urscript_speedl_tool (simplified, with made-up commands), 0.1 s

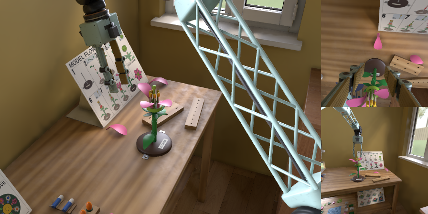R -147 699 1175, 26 95 -17, 48 2 88, 60. Base. Camera 943, 1 57 82, 100 -1 0

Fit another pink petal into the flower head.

speedl(in_tool([0.109, 0.002, 0.168, -0.11, 0.08, -0.25]), a=5)
rq_move(168)
set_base([0.000, 0.000, 0.00])
